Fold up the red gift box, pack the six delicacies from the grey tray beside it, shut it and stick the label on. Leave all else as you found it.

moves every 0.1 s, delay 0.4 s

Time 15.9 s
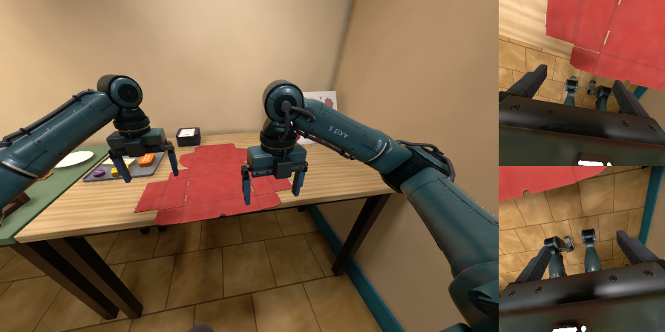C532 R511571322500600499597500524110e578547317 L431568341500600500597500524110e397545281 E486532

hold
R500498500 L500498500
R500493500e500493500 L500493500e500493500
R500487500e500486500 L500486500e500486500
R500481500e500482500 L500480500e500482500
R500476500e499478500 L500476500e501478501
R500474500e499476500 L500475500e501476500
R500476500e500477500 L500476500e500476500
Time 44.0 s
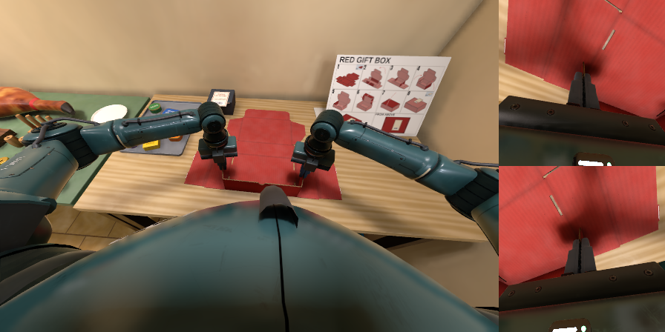C555 R542623324500600500597500475002e603567280 L475621333501600500600499503002e405563305 E507555

R484503487500455500500 L513502484500545501500
R487503484500455499500 L509502481500545500500
R490503482500456499500e499494504 L505502480500544500500
R495503484500464499500e502493502 L501502483500536501500
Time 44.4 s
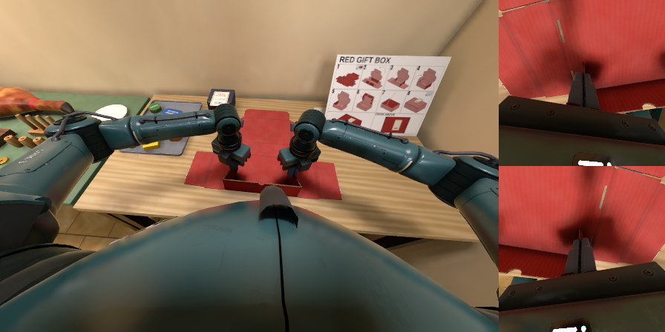C555 R532622324500600500592500538002e597566286 L484621330501600500582499442002e412562309 E507555

R500503488499473499500 L498502489500526501500
R503503493499485499500 L496502495500515501500
hold
hold
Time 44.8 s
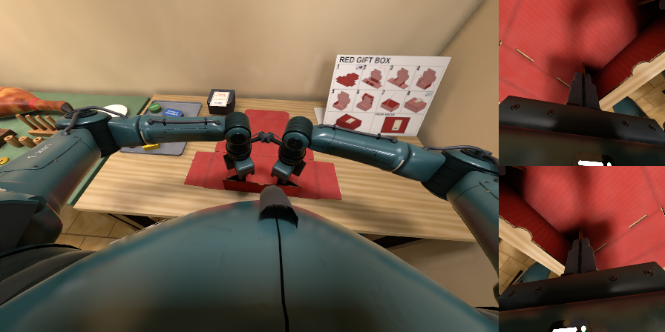C555 R524622317500600501551500586002e594564288 L491621322501600500531500405002e416560311 E507555

R506503500500499499500 L495502500499502500500
R508503505499509499500 L494502506499492500500
R511503511499521500500 L492502512499479500500
R516502517500534499500 L488502519500466501500
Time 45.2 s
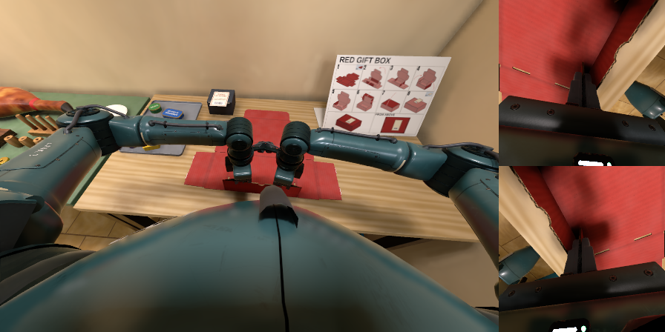C555 R523623314499600500531500595003e594563289 L491622319500600501509501400003e417560312 E507555

R521502519500545498500 L484502522500456502500e492501497
R524502516499546499500 L480502521499454502500
R525502513499546499500 L477502519499454501500
R527502509500546499500 L475502515500454501500
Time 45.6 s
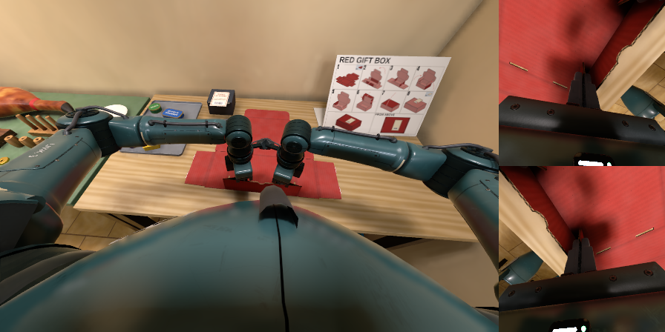C555 R523623316498600500543501590002e594564288 L491621321502600500522499402002e416560311 E507555

R527501506500544499500e514502488 L475501511500456501500
R522501502500535500500e513499490 L479501507500464501500
R517501500500525500500 L484501504500474501500
R510501500500514500500 L490501502500487501500
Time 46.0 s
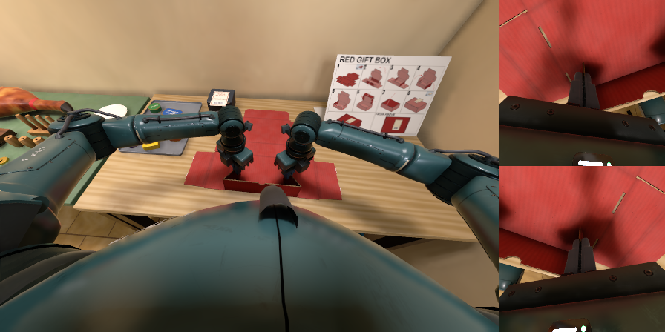C555 R531623323499600500591501542002e596566285 L485621329501600500579499439002e412561309 E507555

L495501501500496501500
hold
hold
R502501500501499499524 L498501501500501500524
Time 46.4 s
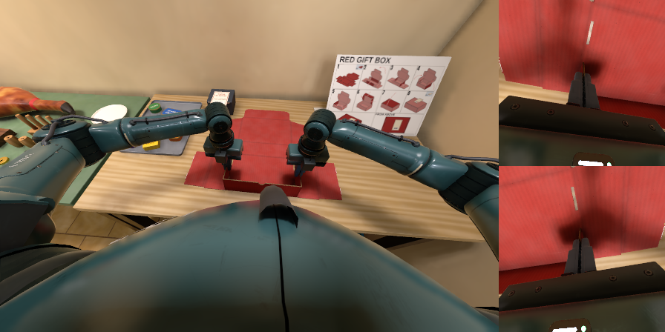C555 R540623325500600500599500489002e601566281 L477621332501600500599499489002e407563306 E507555

hold
hold
hold
hold
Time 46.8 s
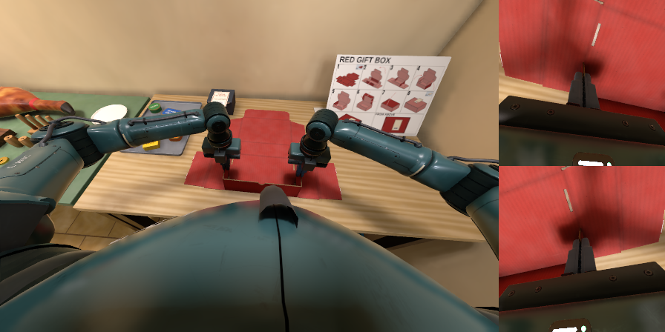C555 R540623325500600499599500485002e601567281 L476621333500600500600500493002e406563306 E507555

hold
R500496500 L501497500
R501478501 L502480502
R504460505 L504463506e504482509
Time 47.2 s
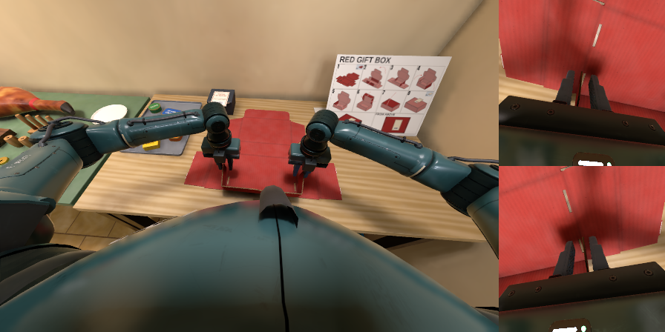C555 R541623325500600500599500485026e602566281 L476622333500600500600500492026e406563305 E507555

R515462516 L512464517501500500500
R526475528499499499500 L521476528502501500500
R533490535 L527490536
R535498538500499499500 L529498539502501500500
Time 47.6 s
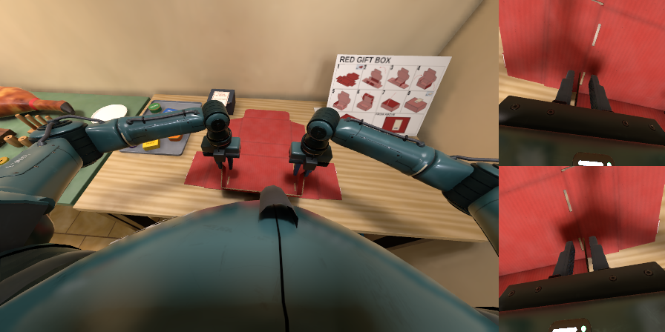C555 R541619325500600500599500486026e602565281 L476618333500600500600500492026e406562306 E507555

R537502539500499499500 L529501539502502500500
R536505538500498498500 L529504538502502500500
R533516533 L525516534503501500500
R528528526 L519529527
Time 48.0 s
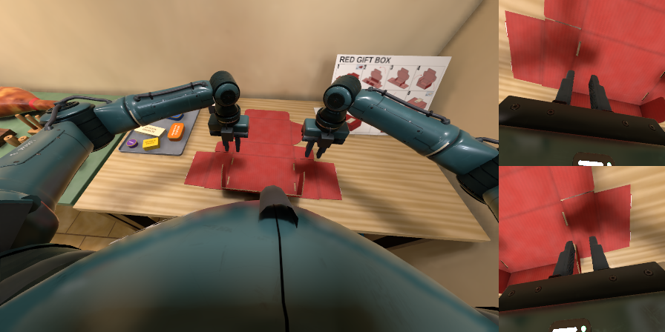C555 R551607335501600500599499486026e604558283 L484607344500600501600500491026e416556312 E507555

R519541515 L511541515
R511547506e493514499 L504545505e512516495
R505540500 L500537501501501500500
R501526500 L499525500
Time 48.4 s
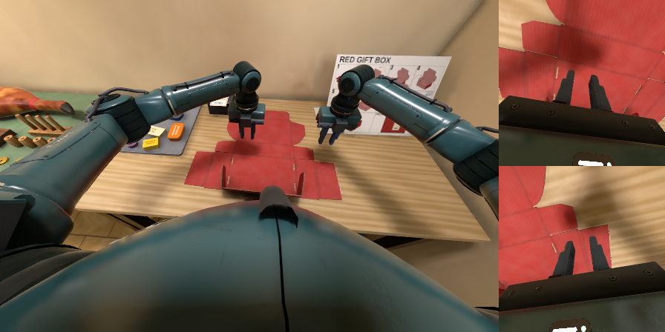C555 R566611351503600499599497488026e601557286 L496610360500600504599500489026e434555316 E507555

R499519500 L499519500
R499516500 L500517500
R500511500 L500510500
L500508499
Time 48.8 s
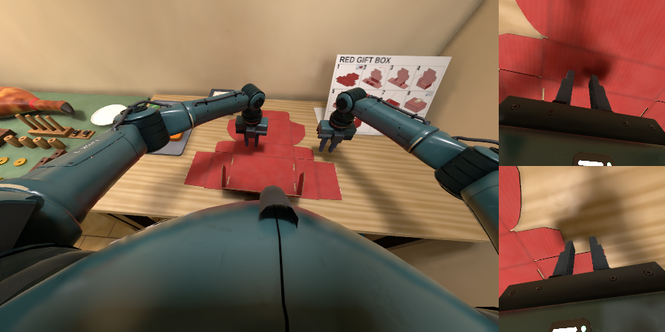C555 R572628355503600499599497488026e598562286 L499626364500600505599500489026e441561315 E507555

hold
hold
R497502501
R493500501 L500509499
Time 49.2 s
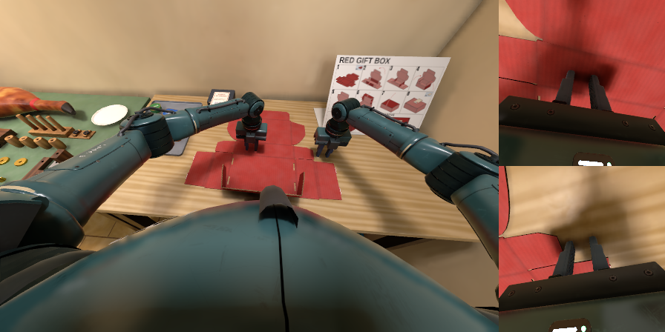C555 R572634355503600500599497488026e596565287 L499631365501600506599500489026e443564315 E507555

R488500502
R489500502
R493499502
R494498502
R495495502
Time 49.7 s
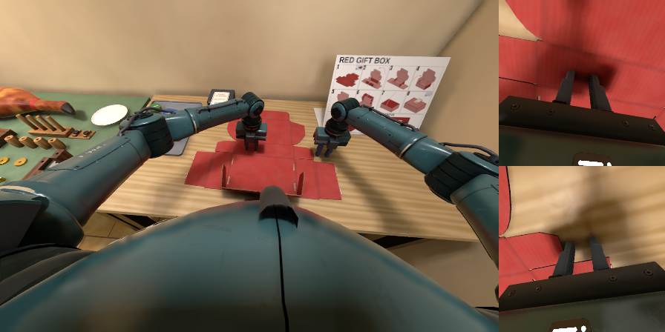C555 R571634355503600500599497488026e595565287 L499631365501600505599500489026e442564314 E507555

R494492502
R494489502
R493488502
R491486502
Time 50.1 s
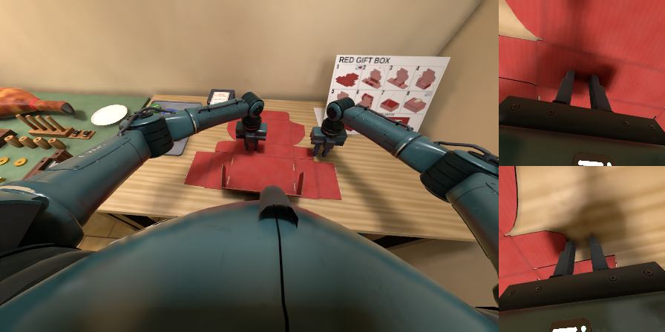C555 R569634355504600499599495488025e594565288 L499631365500600505599500489026e442564314 E507555

R490485502
R487484502500500503500
R484484502501499505500
R475483503501499509500
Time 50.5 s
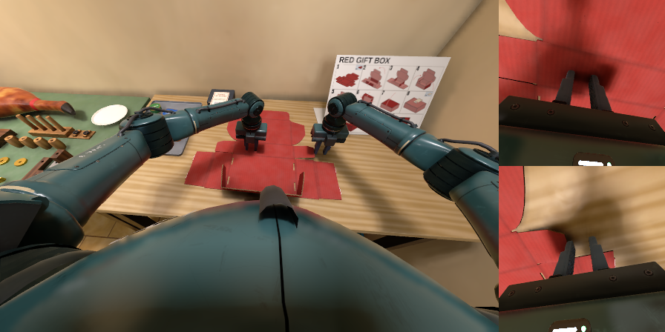C555 R568630356505600499599495488025e595563288 L499631365501600505599500489026e442564314 E507555

R464484504501500511500
R458492505504500508500e492500506
R459501506507500502500
R462506505509501499500
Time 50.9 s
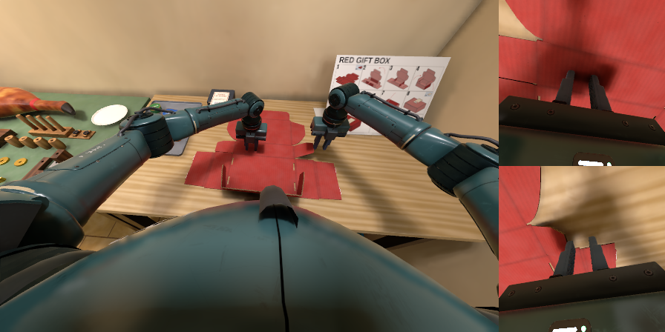C555 R565622356502600500599498488025e596561289 L499631365501600505599500489026e442564314 E507555

R464512504510501498500
R469520504507500497500
R475526504504500497500
R484525503
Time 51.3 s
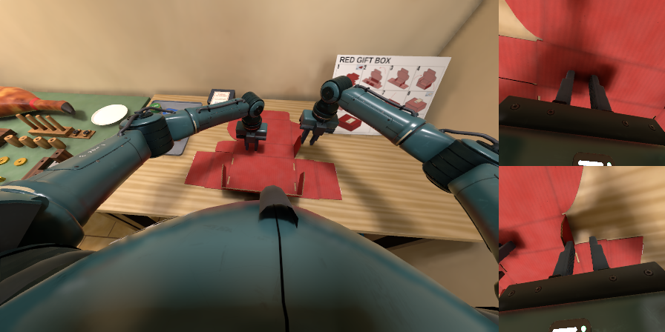C555 R550618358493600506599508489026e593561291 L499631365501600505599500488026e442564314 E507555

R492522502501500500500 L499506500
R498519501 L492492500
R501518501 L482477502
R502513500 L468478505499500501500
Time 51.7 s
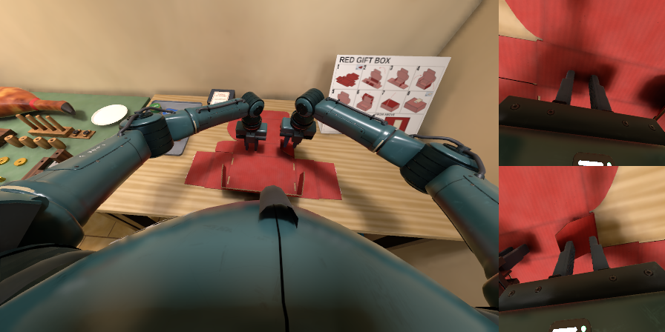C555 R536625359497598517599505489026e585566293 L499631365501600505599500489026e442564314 E507555

R502513500 L457493506e467493499
L452503507498500501500e465496496
L451503507498500501500e467497495
L451504506498500502500e470498493
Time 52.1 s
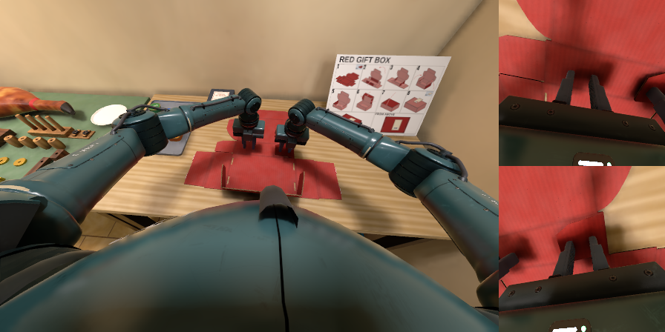C555 R533631360496598518599506489026e583569292 L496626365500600505599500488026e438562315 E507555

L451504507498500502500e472497492
L451504507498500501500
L454505506498500501500
L472510504
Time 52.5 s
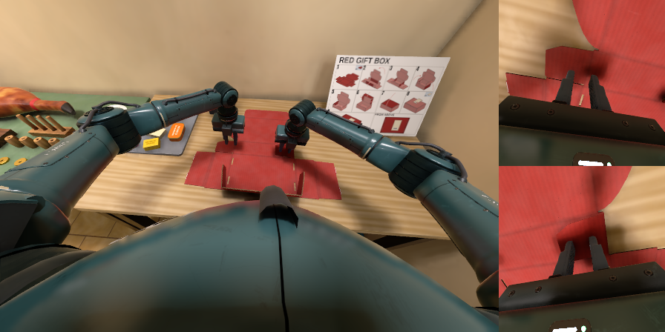C555 R534631360495598518599507489026e583569292 L476625367499600503599501488026e423560314 E507555

L491515502
L500518501
L501517501
L500511501
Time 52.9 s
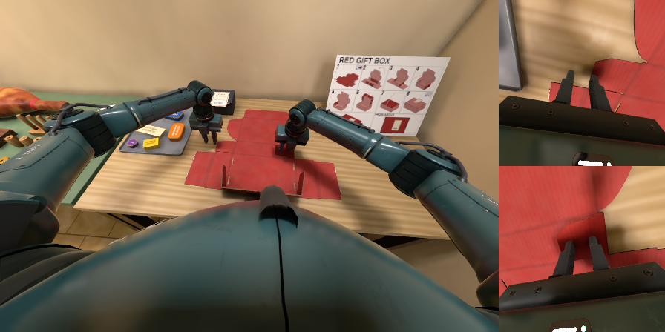C555 R534631360495598518599507489025e583569292 L455626369497600501599503488026e412559310 E507555

hold
hold
L505503501
L509500501
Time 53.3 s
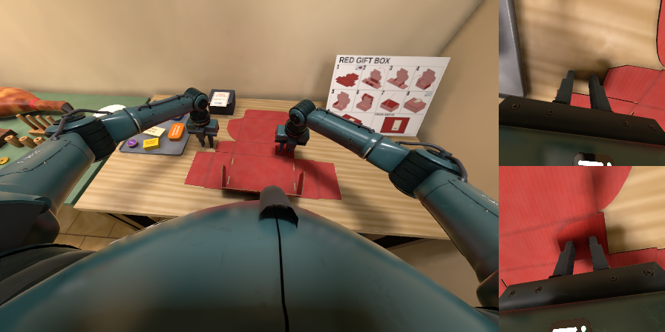C555 R534631360495598518599507489026e583569292 L453632370497600501599503488025e412562310 E507555

L514500500
L512499500
L508500501
L506499501
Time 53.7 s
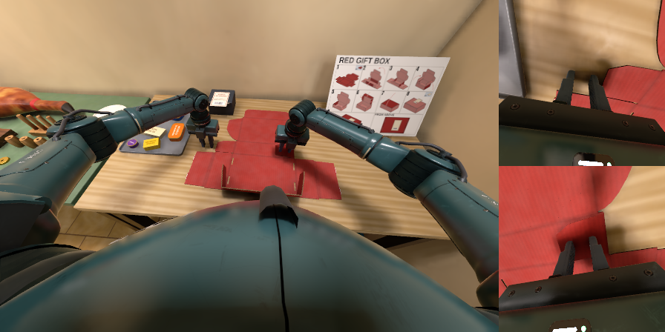C555 R534631360496598519599507489025e583569292 L454632370497600501599503488025e413562310 E507555

L506496501
L506493501
L507490501
L508488501
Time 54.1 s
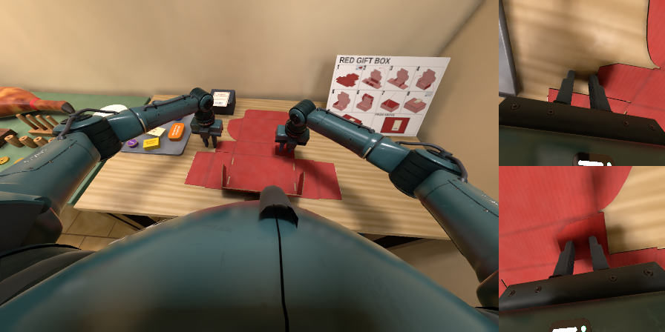C555 R534631360496598518599506489025e583569292 L456632369496600501599504489024e415562310 E507555

L510487501
L511486500
L514485500499500497500e500490503
L517485500499500495500e501492503
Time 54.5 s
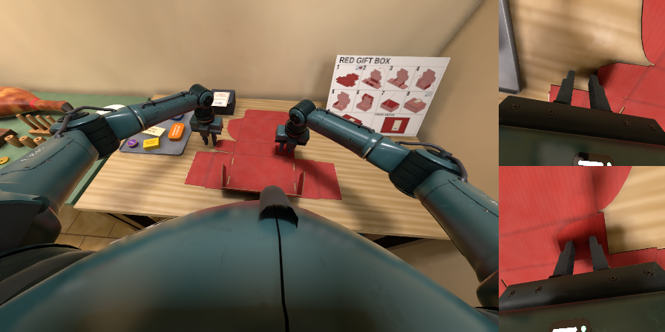C555 R534631360496598518599506489025e583569292 L457628369495600501599505489024e414561311 E507555

L526484499499500491500
L536484498499500489500
L543492497503500491500
L544503497507500495500
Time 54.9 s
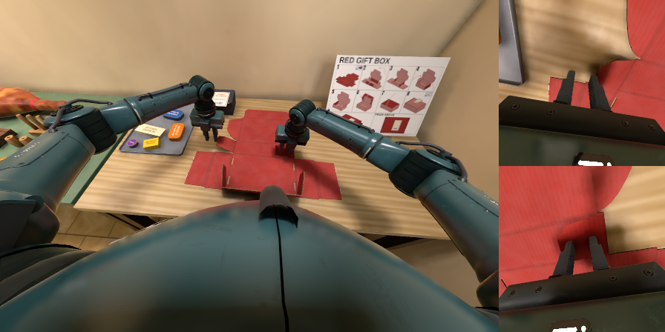C555 R534631360496598518599506489025e583569293 L460621369497600500599503489024e414558312 E507555

L540514497509500499500
L537513497510499501500
L531520497508499501500
L526526498505500501500e519509502
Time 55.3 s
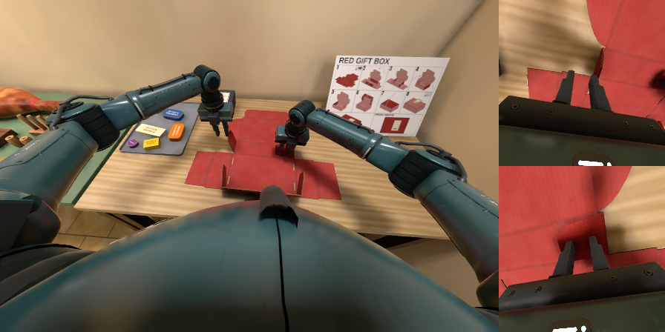C555 R533632360496598519599507489026e583569293 L474614367509600503599492489026e415557313 E507555

L516526499
L509521501
L503517501
R502510500 L499510501
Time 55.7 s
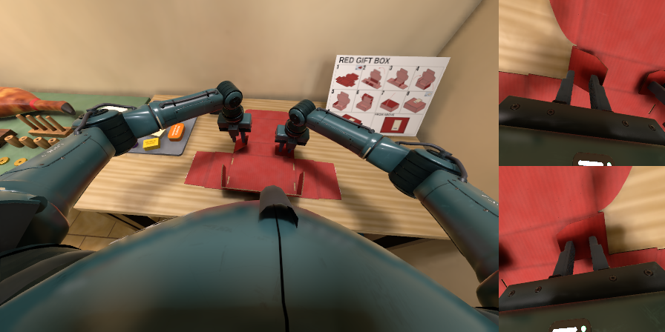C555 R533631360495598519599507489026e583569292 L488622366508598516599494489026e423561313 E507555

R506496499 L494491502
R510478498e512487501 L490474502
R512462499 L488462502499500500500
R512458498499500501500 L487461501498500500500
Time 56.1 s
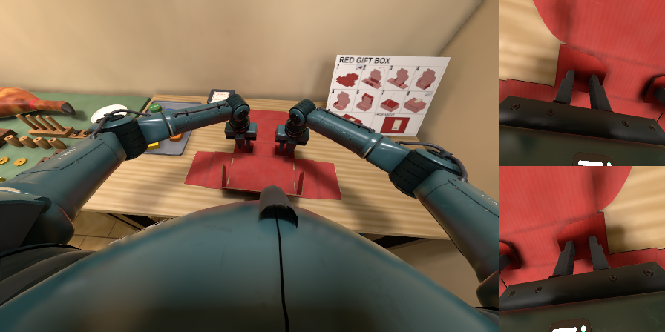C555 R534631360495598518599507489026e583569292 L492629365507598517599495489026e428564313 E507555

R515461498496500502500 L485464502496500499500
R517465499495500502500 L484467503496500499500
R511478499 L490480501497500499500
R504493499 L496494500
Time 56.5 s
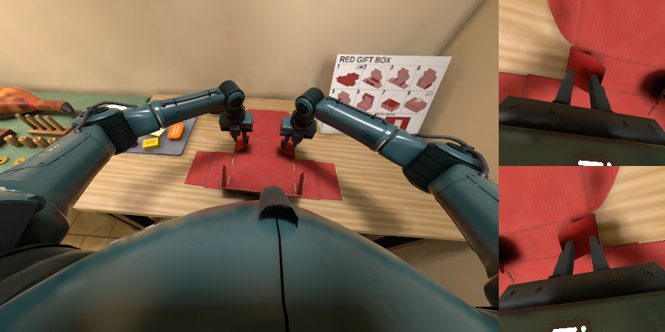C555 R537620359497598518599506489026e587564292 L487617365507598516599494489026e423560313 E507555

hold
hold
hold
L501500500
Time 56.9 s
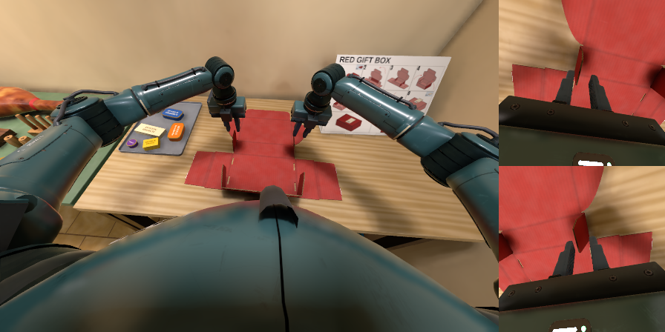C555 R543608358494599513599507488026e592558292 L482606366509599511599492489026e418555314 E507555

hold
L501500500
hold
hold
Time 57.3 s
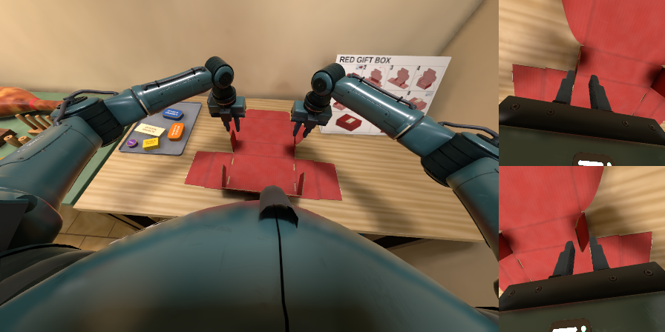C555 R543608358494599513599507488026e592558292 L482606366509599511599492489026e418555313 E507555

L500501500
hold
R492502492499500500540 L500500509501500501474e506496503
R477505479499500499500 L500498526503500503500e517491507
R466507470499500498500 L500501537504500504500
R463507467498500497500 L499508537504501505500
R464507467498500497500e487506505 L499519527503501504500
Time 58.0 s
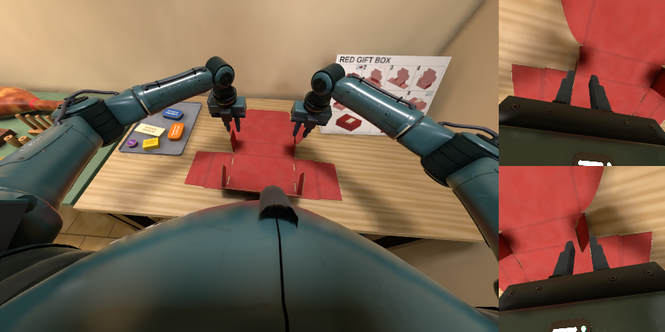C555 R543609358494599513599507488026e592558292 L483606366509599511599492489026e419555314 E507555

R464507467498500498500e485506505 L499531512
R466512468498500498500e483509504 L499530502
R468521472499500498500 L500516499
R477532479499500498500
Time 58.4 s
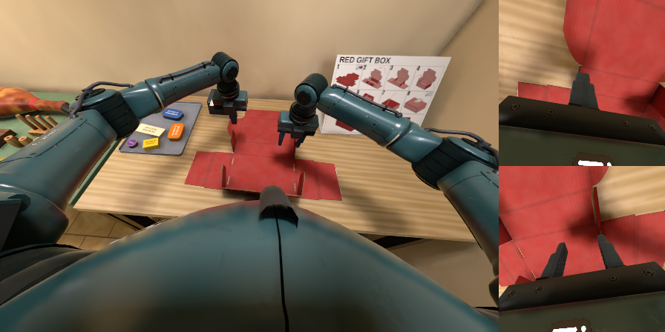C555 R530611347497599511599504488056e589562292 L483608379504599516599498488000e429552317 E507555

R488542489 L500500500
R496542497
R499534500
R500521500 L500497494
